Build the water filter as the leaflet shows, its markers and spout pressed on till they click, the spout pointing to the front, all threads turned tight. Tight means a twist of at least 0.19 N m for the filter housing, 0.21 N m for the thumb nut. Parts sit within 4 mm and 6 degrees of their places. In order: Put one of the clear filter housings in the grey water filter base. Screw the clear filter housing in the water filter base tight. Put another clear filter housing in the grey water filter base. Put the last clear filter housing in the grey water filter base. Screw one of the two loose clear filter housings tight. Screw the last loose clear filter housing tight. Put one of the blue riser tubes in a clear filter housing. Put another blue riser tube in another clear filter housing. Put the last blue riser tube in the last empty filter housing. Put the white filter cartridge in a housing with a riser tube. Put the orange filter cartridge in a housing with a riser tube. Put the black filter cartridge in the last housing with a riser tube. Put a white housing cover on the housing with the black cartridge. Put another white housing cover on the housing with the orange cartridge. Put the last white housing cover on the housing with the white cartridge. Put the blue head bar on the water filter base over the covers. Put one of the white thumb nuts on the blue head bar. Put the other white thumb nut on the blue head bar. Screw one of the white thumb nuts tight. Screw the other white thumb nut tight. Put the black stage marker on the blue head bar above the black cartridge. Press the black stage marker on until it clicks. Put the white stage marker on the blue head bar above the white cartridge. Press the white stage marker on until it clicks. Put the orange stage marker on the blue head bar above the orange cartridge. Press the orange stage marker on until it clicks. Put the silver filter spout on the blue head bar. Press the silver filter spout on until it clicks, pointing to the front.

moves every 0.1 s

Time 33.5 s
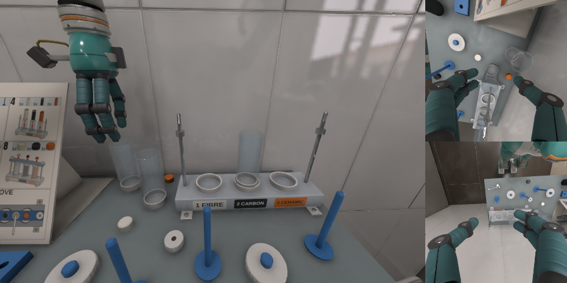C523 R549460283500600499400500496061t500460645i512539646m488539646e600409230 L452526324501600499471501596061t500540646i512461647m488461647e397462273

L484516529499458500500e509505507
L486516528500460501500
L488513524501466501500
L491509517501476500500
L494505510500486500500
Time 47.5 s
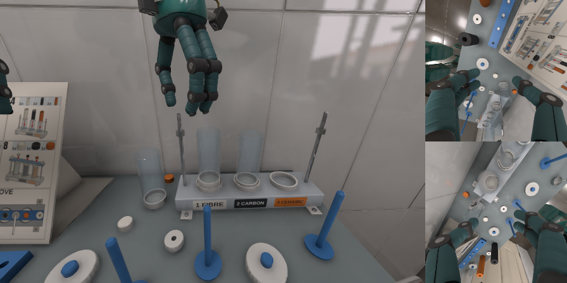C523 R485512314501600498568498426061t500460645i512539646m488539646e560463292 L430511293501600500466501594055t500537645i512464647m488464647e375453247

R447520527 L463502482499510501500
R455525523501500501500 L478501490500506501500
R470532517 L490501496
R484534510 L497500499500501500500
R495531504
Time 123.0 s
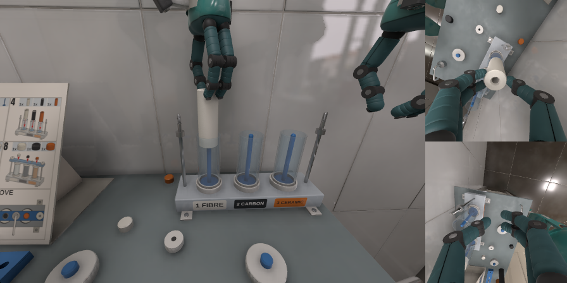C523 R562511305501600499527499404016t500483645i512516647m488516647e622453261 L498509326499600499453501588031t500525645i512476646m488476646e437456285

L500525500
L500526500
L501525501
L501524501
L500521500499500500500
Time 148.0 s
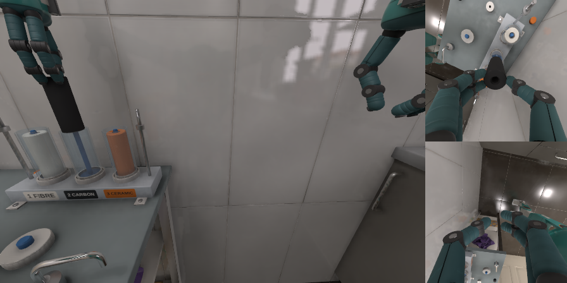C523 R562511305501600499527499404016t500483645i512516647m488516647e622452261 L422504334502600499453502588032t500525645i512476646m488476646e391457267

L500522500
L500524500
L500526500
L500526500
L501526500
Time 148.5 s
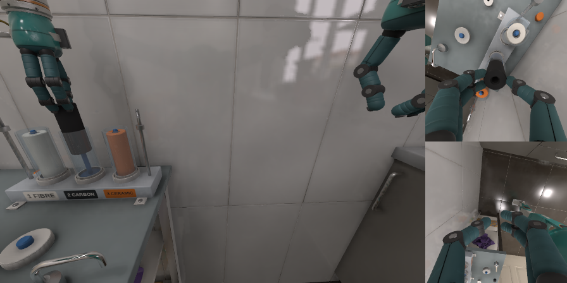C523 R562511305501600499527499404016t500483645i512516647m488516647e622452261 L422517334502600499453502588032t500525645i512476646m488476646e389462267

L501525500
L500522500
L500518500
L500510500
hold
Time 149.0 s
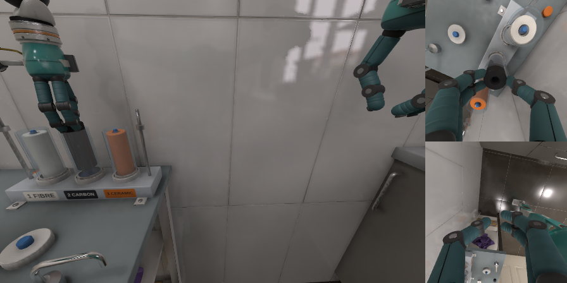C523 R562511305501600499527499404016t500483645i512516647m488516647e622452261 L422526334502600499453502588032t500525645i512476646m488476646e389467267

hold
hold
Lt500495499i500504499m500504499
Lt500501500i500501500m500501500
Lt500501500i500498500m500498500
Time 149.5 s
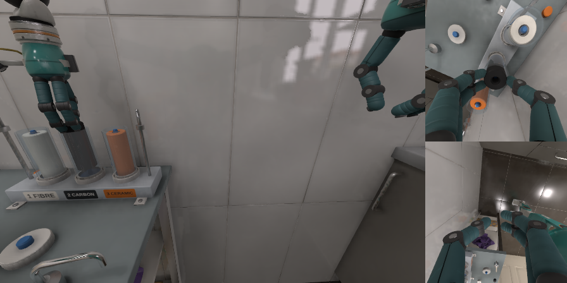C523 R562511305501600499527499404016t500483645i512516647m488516647e622452261 L422526334502600499453502588034t500527645i512476646m488476646e389467267

Lt500502500i500497500m500497500
Lt500503500i500495500m500495500
Lt500503500i500495500
hold
Lt500502500m500498500
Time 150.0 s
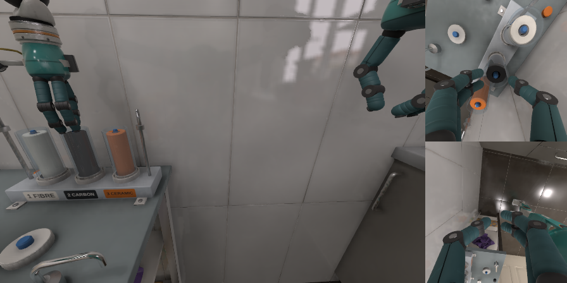C523 R562511305501600499527499404016t500483645i512516647m488516647e622452261 L422526334502600499453502588042t500530645i512470646m488471646e389467267

Lt500502500
Li500499500
L499498498m500499500
L497494495
L492492484
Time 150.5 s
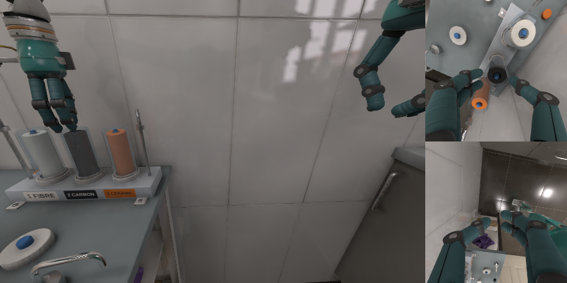C523 R562511305501600499527499404016t500483645i512516647m488516647e622452261 L421525332502600499453502588045t500531645i512469646m488470646e388467266

L485493469
L477497456t500509500i500491500m500491500
L471500451500500500500t500514500i500487500m500487500
L464506454
L458513462
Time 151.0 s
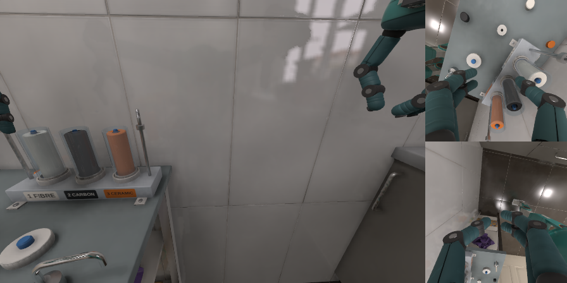C523 R562511305501600499527499404016t500483645i512516647m488516647e622452261 L406525309501600500453501588068t500544645i512458646m488458646e372463246

L453520471499501500500
L450526480
L447529486500500501500
L447530489
L448530489e496500487
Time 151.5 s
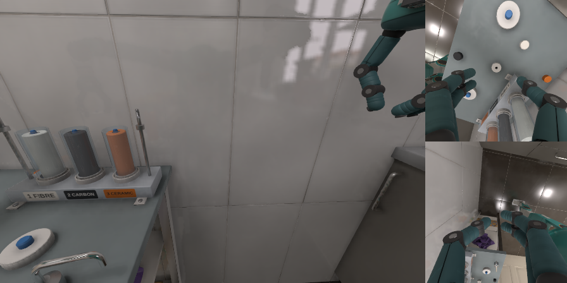C523 R562511305501600499527499404016t500483645i512516647m488516647e622452261 L379540300501600499453501589071t500545645i512457646m488457646e365462229

L448531487
L448530486
L451531485
L459525487
L470518490
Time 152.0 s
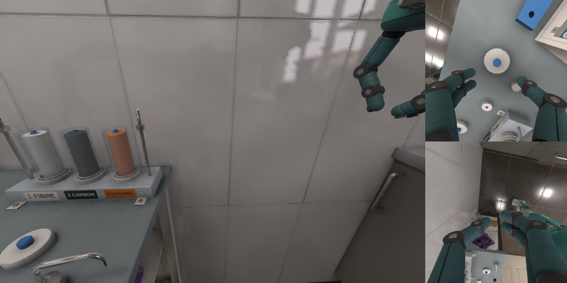C523 R562511305501600499527499404016t500483645i512516647m488516647e622452261 L354555292501600499453501588071t500545645i512457646m488457646e364465225

L483510494501500501500
L493504498
hold
hold
hold
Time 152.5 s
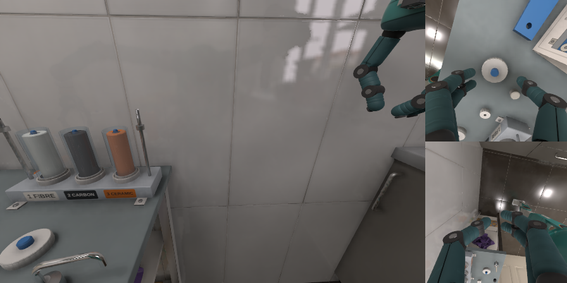C523 R562511305501600499527499404016t500483645i512516647m488516647e622452261 L350557291500600500453500588071t500545645i512457646m488457646e363466225

L501506500
L501512499499500500500
L501517499
L501519499
L500518499
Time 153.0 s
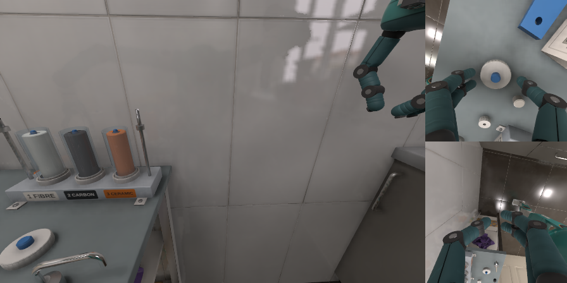C523 R562511305501600499527499404016t500483645i512516647m488516647e622452261 L351564291500600499453501589071t500545645i512457646m488457646e363470227

L500514500
L500508500
hold
hold
Lt500495500i500505500m500504500
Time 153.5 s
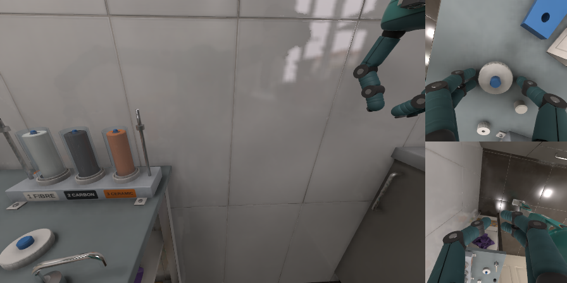C523 R562511305501600499527499404016t500483645i512516647m488516647e622452261 L351567291500600499453501588071t500545645i512457646m488457646e364472228

Lt500488500i500512500m500512500
L500500500t500488500
Lt500497500i500502500m500502500
Lt500495500i500504500m500503500
Lt500492498i500506499m500505499
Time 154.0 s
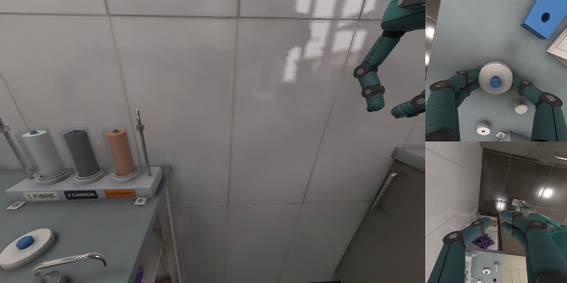C523 R562511305501600499527499404016t500483645i512516647m488516647e622452261 L351567291500600499453501588054t500536646i512465646m488465646e364472228

hold
Lt500491498i500508499m500508499
hold
hold
L506491504
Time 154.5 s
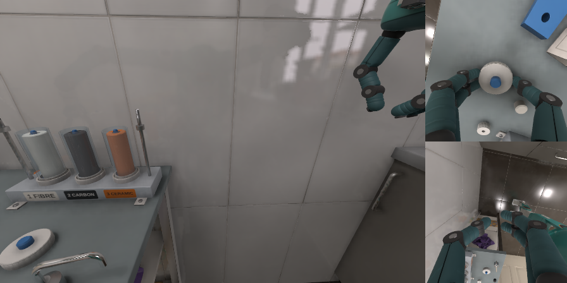C523 R562511305501600499527499404016t500483645i512516647m488516647e622452261 L351567291500600499453501588052t500535645i512466646m488466646e364472228

L514480508
L523466513
L529456517
L532449519
L534449520
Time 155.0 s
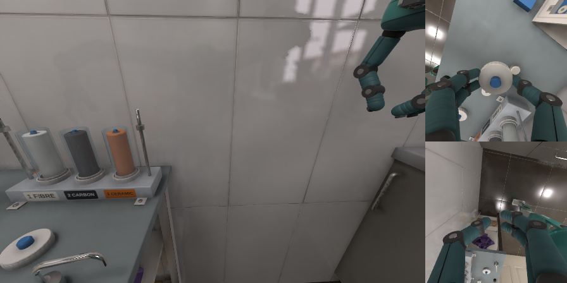C523 R562511305501600499527499404016t500483645i512516647m488516647e622452261 L365545299500600499453501589052t500535645i512466646m488466646e364465228

L535449521
L536451522
L538454523e509490521
L540457524
L544465526
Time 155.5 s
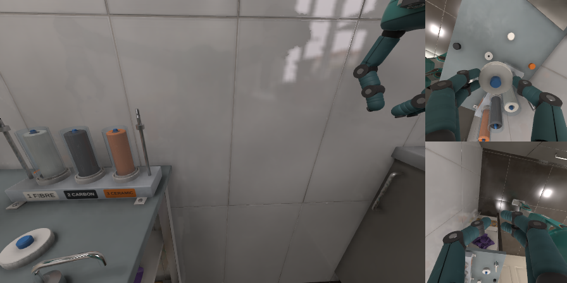C523 R562511305501600499527499404016t500483645i512516647m488516647e622452261 L386520312500600499453501589052t500535645i512466646m488466646e368459238

L548472529
L552486532
L554499533
L552511531
L547518528
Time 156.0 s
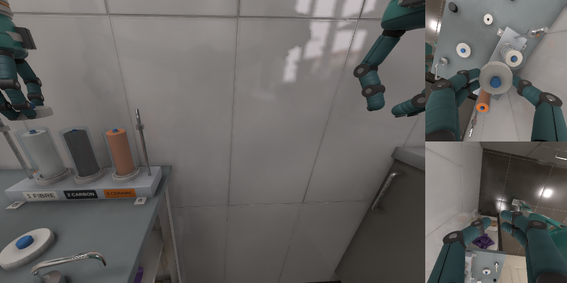C523 R562511305502600499527499404016t500483645i512516647m488516647e622452261 L414518329500600499454501589052t500535645i512466646m488466646e381462259

L536518521
L524513514
L512506507
hold
hold
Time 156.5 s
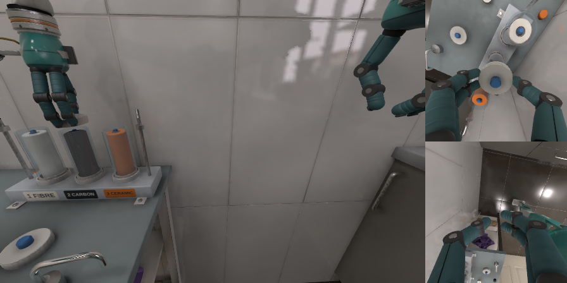C523 R562510305501600499527499404016t500483645i512516647m488516647e622452261 L423522334500600499453501588052t500535645i512466646m488466646e389466267

hold
hold
L500501500
L500503500501500499500
L499505499501500498500
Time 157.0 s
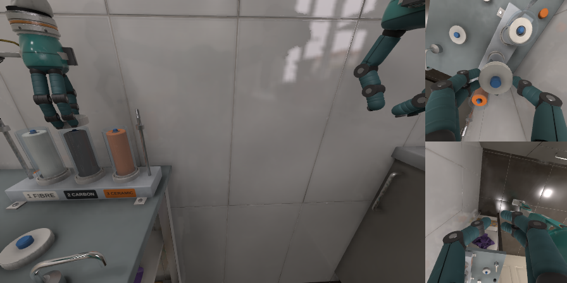C523 R562511305501600499527499404016t500483645i512516647m488516647e622452261 L423523334501600500454501589052t500535645i512466646m488466646e389466267

L498505499501500498500
L499505500
L500505500
L500506500
L500506500
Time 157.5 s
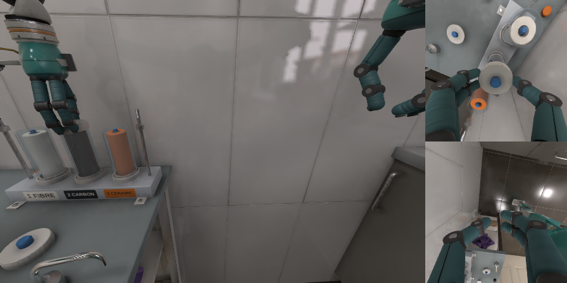C523 R562511305501600499527499404016t500483645i512516647m488516647e622452261 L422526334502600500454501589052t500535645i512466646m488466646e388467266

L500506500
L500506500
L500506500
hold
L500500500
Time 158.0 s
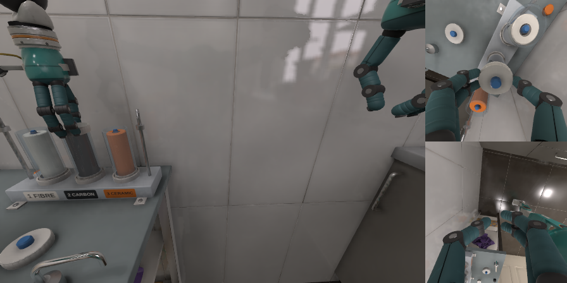C523 R562511305501600499527499404016t500483645i512516647m488516647e622452261 L422528334502600501454501589052t500535645i512466646m488466646e388468266

hold
hold
L499500500
hold
hold
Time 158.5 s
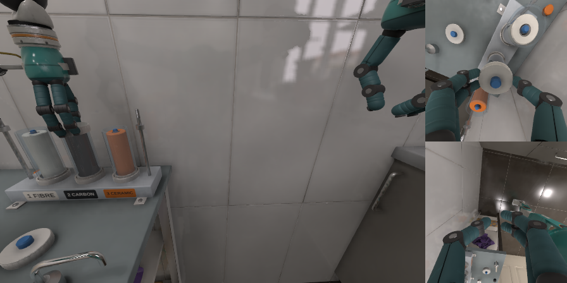C523 R562511305501600499527499404016t500483645i512516647m488516647e622452261 L422528334502600500454501589052t500535645i512466646m488466646e388468266

Lt500494499i500505499m500505499
Lt500498500i500502500m500501500
Lt500501500i500499500m500499500
Lt500502500i500498500m500498500
Lt500504500i500497500m500497500
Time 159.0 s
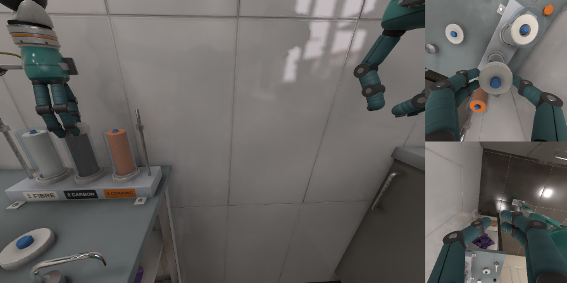C523 R562511305501600499527499404016t500483645i512516647m488516647e622452261 L422528334502600500454501589056t500537645i512464646m488464646e388468266

Lt500504500i500496500m500496500
Lt500503500
hold
L500498500
L500490500m500499500
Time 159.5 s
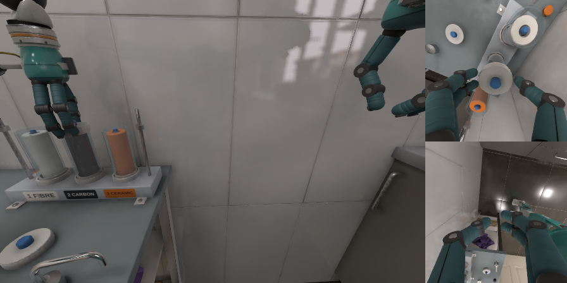C523 R562511305501600499527499404016t500483645i512516647m488516647e622452261 L422527334502600500454501589062t500540645i512461646m488461646e388468266

L500481499t500505500i500495500m500495500
L501476494
L501476487
L500484474
L500495462
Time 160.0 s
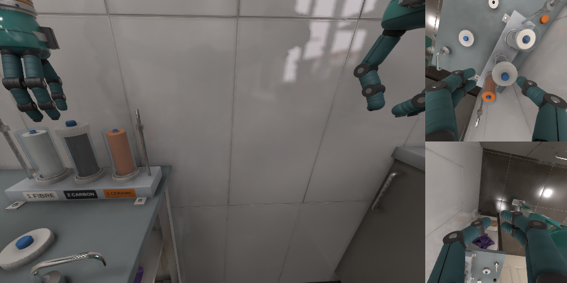C523 R562511305501600499527499404016t500483645i512516647m488516647e622452261 L422517325502600501454500589071t500545645i512456646m488456646e384463262

L499509454
L500520452499500501500
L500532456
L500542463
L500549470499500500500
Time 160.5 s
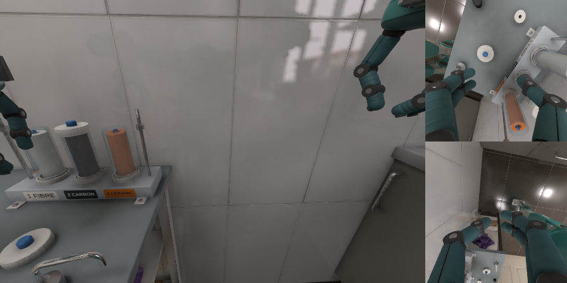C523 R562511305501600499527499404016t500483645i512516647m488516647e622452261 L422532302501600500453500589072t500545645i512456646m488456646e373465247

L500551475
L500549480
L500546484e498515497
L500535492e501511501
L500523497
